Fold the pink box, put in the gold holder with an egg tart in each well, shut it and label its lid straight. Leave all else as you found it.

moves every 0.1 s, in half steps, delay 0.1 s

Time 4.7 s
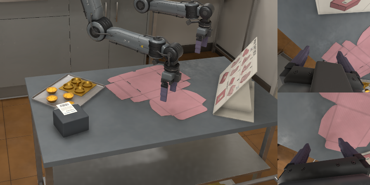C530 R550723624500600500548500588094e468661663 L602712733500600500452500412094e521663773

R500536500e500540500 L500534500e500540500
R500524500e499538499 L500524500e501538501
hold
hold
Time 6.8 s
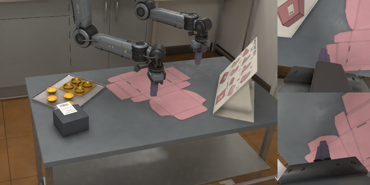C530 R534731638500600500471500596000e450674672 L596723713500600500405500470000e523670766

R478502520500462500500 L493508471499534499500
R478502517500464500500 L493508471499536499500
R485502511501478501500 L491508473500536500500
R494502505 L491508473500536500500
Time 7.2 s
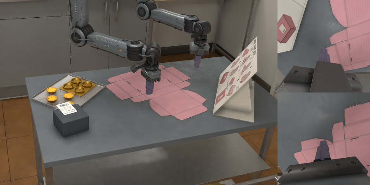C530 R529731643500600499445501584000e445674675 L594725707500600500400500496000e525669764

R501500501 L494506470500536500500
L491508470500536500500
L490508471500536500500
L491508473500536500500
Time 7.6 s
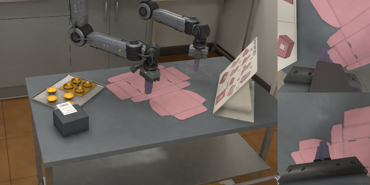C530 R528731643500600500443500582000e445674676 L592727701500600500403500524000e527668761

L493508471499536501500
L493508471499536501500
L490506471500536500500
L490508471500536500500
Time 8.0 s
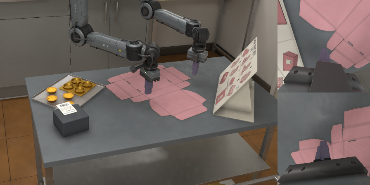C530 R528731643500600500443500582000e445674676 L591729694500600500413500550000e530666758

L493508471500534500500
L494508473500536500500
L493506471500536500500
L491506476500532500500
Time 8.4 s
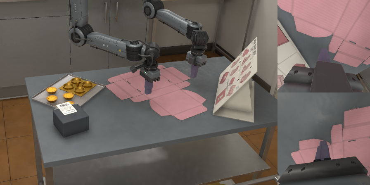C530 R528731643500600500443500582000e445674676 L589731688500600500431500572000e534664755

L494504484500520500500
hold
hold
hold
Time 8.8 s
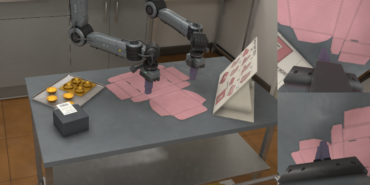C530 R528731643500600500443500582000e445674676 L587732684500600501443500582000e536662753

R496522504 L497520506
R493542510 L494542511
R488552511 L491554514499500501500
R491552511500500497500 L491552511
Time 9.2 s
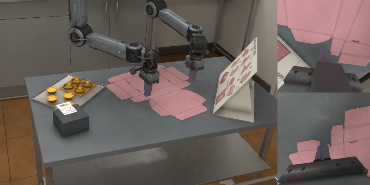C530 R528736644499600500443500582000e444674674 L587736686500600501443499582000e537662755

R494544505 L495544507
R497534503 L498534504
R501526499500500500500 L500524500
R501518499 L501518499
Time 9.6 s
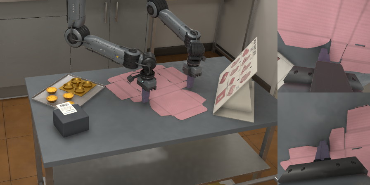C530 R526746646501600500443500582000e442674671 L585746687499600500443500582000e538662756

R500510500 L500510500
hold
hold
R499502501 L500502500
R500500503 L497498500
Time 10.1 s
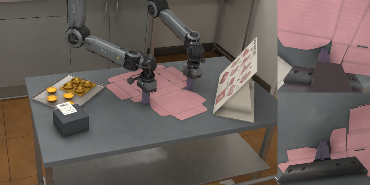C530 R526748646500600500443500582000e442674670 L585748687500600500443500582000e539661755

R502498511 L489498500
R506498519 L482498501
R506500519 L482500501
R505500514 L486500502
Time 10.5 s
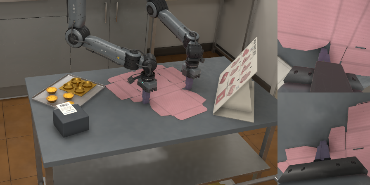C530 R527748648500600500443500582000e442674670 L583748687500600500443500582000e537663756

R508498512500496500500 L491500514499496499500
R514498515500492500500 L494500532500492500500
R519500526500488500500 L498502551500488500500
R525500534500486500500 L502502561500484500500
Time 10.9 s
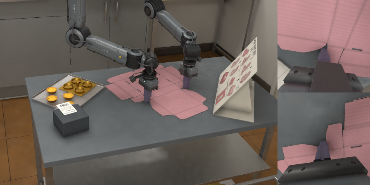C530 R529747651500600500440500580000e443674670 L581747691500600500440500580000e534665760

R525500536500484500500 L499502566500484500500
R524500538500482500500 L499500566500484500500
R525500536500482500500 L497500565500482500500
R527500535501482499500 L496502564501482501500
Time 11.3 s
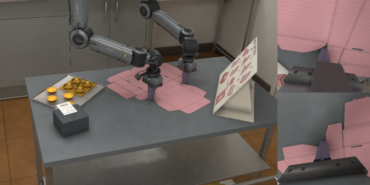C530 R534747659500600500431500572000e447674668 L581748705500600499431501572000e528670771

R527500535501482499500 L495500562501482501500
R527500535500482500500 L493500561500482500500
R528500534500480500500 L492502562500480500500
R533500533500478500500 L490502563500478500500
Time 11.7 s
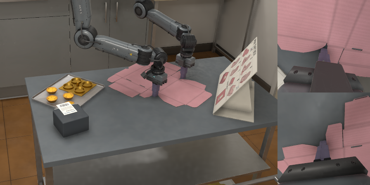C530 R539747665500600500423500563000e453673668 L580747717500600499423500563000e520672779

R534500531500474500500 L483500562500474500500
R536500527500470500500 L478500559501470501500
R537498517500468500500 L471502545501468501500
R539498504500468500500 L467500533500466500500
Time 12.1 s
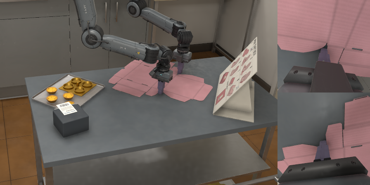C530 R547748673500600500411500545000e461672667 L576748732500600499411500545000e510674786

R537500493500466500500 L463500515500466500500
R533500483500466500500 L457502501500466500500
R532500470501466499500 L454502482500466500500
R531498463501466499500 L452500471500466500500
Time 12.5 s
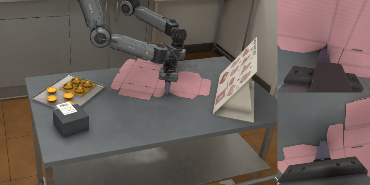C530 R556747672500600500402500521000e471669665 L568748736500600499402500521000e501674790

R531498460500466500500 L452500463500466500500
R531500463500466500500 L452500460500466500500
R532500470500466500500 L455500463500466500500
R532500479500466500500e542476486 L458500466500466500500
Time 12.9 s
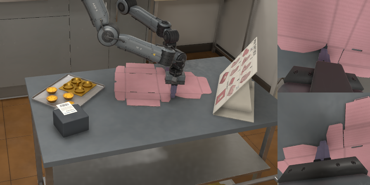C530 R563747664500600500400500495000e480665659 L558748729500600499400500494000e497673793

R537500493500466500500 L461500476501466501500
R538500506500466500500 L465500483500468500500
R532498511500472500500 L474500489500474500500
R524496511500482500500 L483498496499482501500
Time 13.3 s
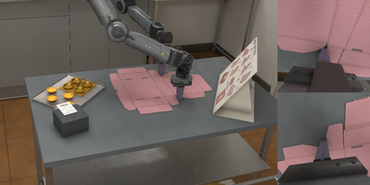C530 R569747661500600500404500472000e491658657 L550748724500600500404500471000e496673794

R515490505500490500500 L491490502499490501500
R508482500501498499500 L497482508500496500500
R496484504500510497500 L492482512500492500500
R483490511500520500500 L482488516500484500500
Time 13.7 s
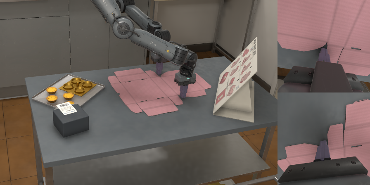C530 R574745663500600500408500460000e495655657 L546745724500600500408500460000e493672795

R478496512501526501500 L480494516500474500500
R487498509500532500500 L485496511500468500500
R491498505500536500500 L490494507500466500500
R490498507500536500500 L490496507501464501500
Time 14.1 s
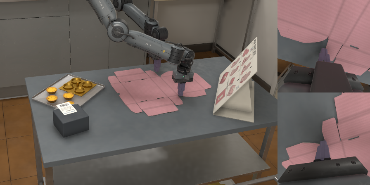C530 R571744665500600500402501479000e489660659 L543743727500600499417500444000e490671799

R488498508500534500500 L488496508501464501500
R490496507500534500500 L488494508500466500500
R490496507500536500500 L490496509500466500500
R490496509500536500500 L488496508500464500500
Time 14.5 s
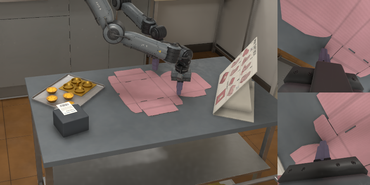C530 R568743666501600500400500506000e484663662 L541742728500600500436499424000e488671800

R488498508500534500500 L490494507500464500500
R490498507500534500500 L490496507500466500500
R490498507499536501500 L488496508500466500500
R491498508500536500500 L488496508500464500500
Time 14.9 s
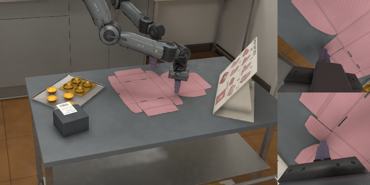C530 R566742668501600500405500532000e480666665 L538741730500600499458499409000e487670802

R491498508500534500500 L490496509500464500500
R490496507500534500500 L488494508500466500500
R490496507500534500500 L488494508500466500500
R490498507500536500500 L488496508500466500500
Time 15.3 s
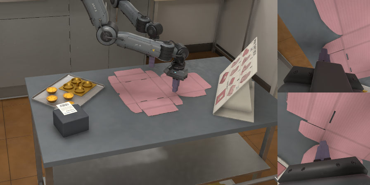C530 R564742670501600500418500557000e476668668 L536740732500600499484499401000e485669804

R490498507500536500500 L490496507500466500500
R490496507500534500500 L490496507501464501500
R490496507500534500500 L488496508501464501500
R490498507500534500500 L488494508500466500500
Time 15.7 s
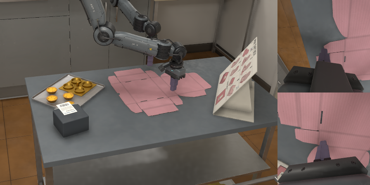C530 R562741671501600500436500577000e473669670 L533739734500600499512499401000e485668806

R488498508500536500500 L488494508500466500500
R490498507500532500500 L491496508500468500500
R496498504500520500500 L494498505500480500500
hold
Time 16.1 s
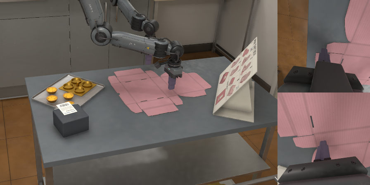C530 R559740673501600500458500591000e470670672 L531738735500600499537499407000e484668808

R500500500
hold
R500502500
R500512500
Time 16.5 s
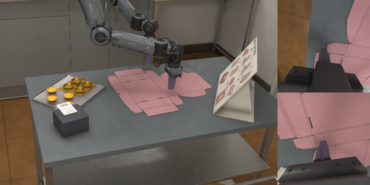C530 R559740673501600500461500592000e470670672 L531738736500600499540499408000e484668808

R501524499 L500504500
R501526499 L500520500
R500522500 L497536500
R499518499 L494538500
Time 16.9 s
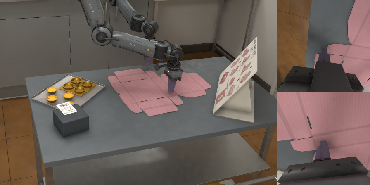C530 R560745673501600500461500592000e471670672 L531741736500600499539500408000e483668806

R500518500 L497534500
R503516500 L500526500
R500518500 L501518499e492502483
L504508496e502506487
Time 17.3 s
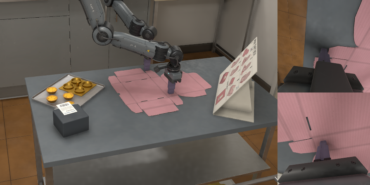C530 R560747673500600500461500592000e472669672 L530748735500600499539500408000e477667801

L507504490e507506490
L509504486e508506488
L511504482499500499500e505506485
L512504481
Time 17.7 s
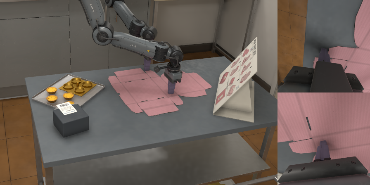C530 R560747673500600500461500592000e472669671 L530748735499600501540501408000e478668800

L509502486
L505496490
L505488490
L505474487
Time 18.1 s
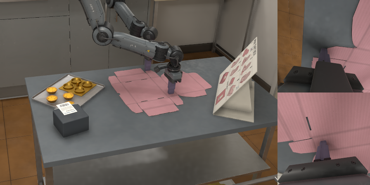C530 R560747673501600500460500592000e472670671 L531748734499600501540501408000e480669799

L505466487
L508462485
L509460481
L511458476
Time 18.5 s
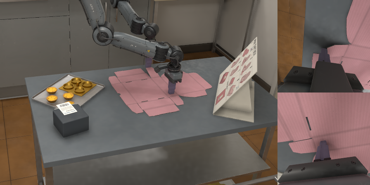C530 R560747672501600500460501592000e472670671 L532741732499600501540501408000e486670803

L514460471
L516466467
L516474461
L519490453
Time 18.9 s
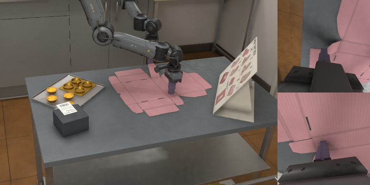C530 R560747672501600500461501592000e472669671 L534732727499600501540501408000e498671804

L522508447
L520518451
L520526454
L519530455
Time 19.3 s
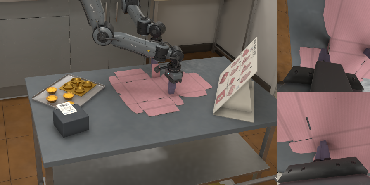C530 R560747672501600500461500592000e472670671 L539734715500600500540500408000e501673795

L516542464
L511554474
L507536478
L506526489
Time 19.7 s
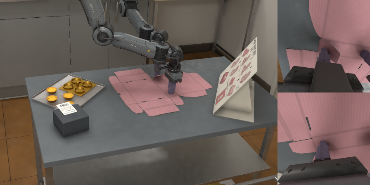C530 R560747672501600500461500592000e472670671 L542742707500600500540500408000e499674782

L500516494
L485508492
L467502487
L453496481
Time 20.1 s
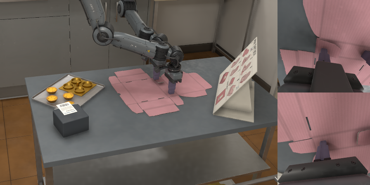C530 R560747672501600500461500592000e472670671 L541745705500600500540500408000e497674778

R494514503 L448492479500504500500
R499490493 L465492486500516500500
R505464476 L483494494500530500500
R524458443 L495496494500536500500
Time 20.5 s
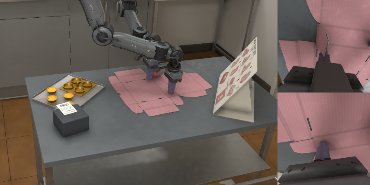C530 R560745671500600500461500592000e472670671 L532744702500600500532500405000e498674779

R533476412 L496496493500536500500
R537488401 L496496493500538500500
R535492408 L495496494500538500500
R530494423 L494498497500536500500
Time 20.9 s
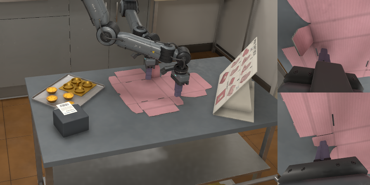C530 R567740653501600500461500592000e478667666 L531743700500600500504500400000e499674781

R521494440 L493498495500536500500
R510498466 L493498495501536501500
L495498494501536501540
L496498496500536500540
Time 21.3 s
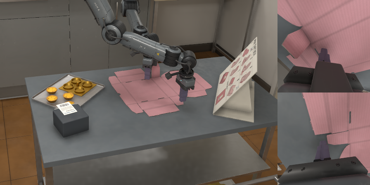C530 R571739642501600500461500592000e485663661 L529742699500600500476500403000e501674782

L493498495499538501540
R500500500 L492500494499538501540
L493500493500536500540
L495500494500536500540
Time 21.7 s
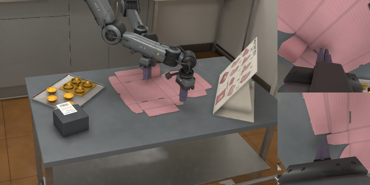C530 R571739642501600500461500592000e485663661 L528742698500600500449500414013e501674782

L495498494500536500540
L493498495500536500540
L495500494500538500540
L495500494500538500531
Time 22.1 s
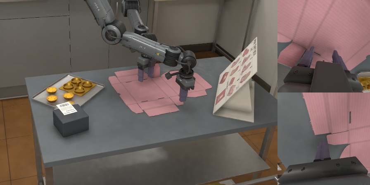C530 R571739642501600500461500592000e485663661 L527741696500600500427500431071e502674782

L493500493500536500500
L495500494500536500500
L495500494500534500500
L497500497500520500500
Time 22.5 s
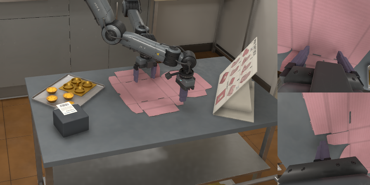C530 R571739642501600500461500592000e485663661 L525741695500600500411500455094e503674782

L499500499
hold
hold
R501518499 L503518497
R503534497 L503534494
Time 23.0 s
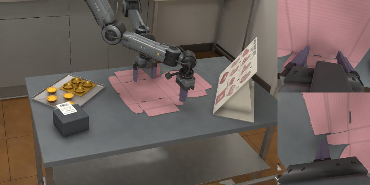C530 R571739642501600500461500592000e485663661 L525741695500600500408500460094e503674782

R503534497 L503532494
R503530497 L501522499
R503524500 L501516501
R500516503 L500518503
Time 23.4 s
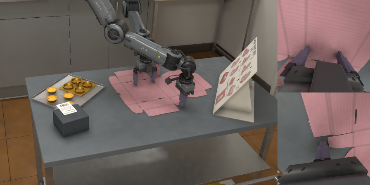C530 R571746642501600500461500592000e488661659 L526747694500600500408500460094e503674779

R495508507
R494504511
R492504515
R491504517
